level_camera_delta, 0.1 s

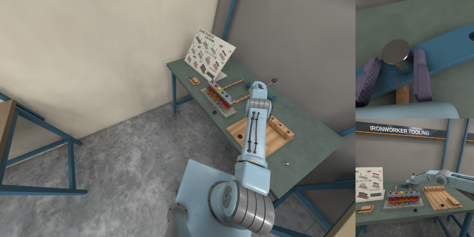R 683 660 700, 74 48 48, 54 1 -84, 48. Camera 700, 0 84 54, 100 0 0

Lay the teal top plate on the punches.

R500500500500500500460
